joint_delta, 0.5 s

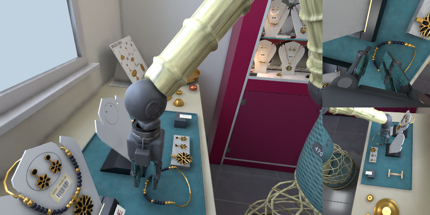R joints 144 -14 27 97 -8 -45 125, 689 127 57, -1 0 -100, -100 -1 1, 34. Torso joints 494. Base. Camera 624 441 457, 9 -86 -50, -99 -13 4

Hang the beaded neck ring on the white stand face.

R483493491504501529497500 B500500500
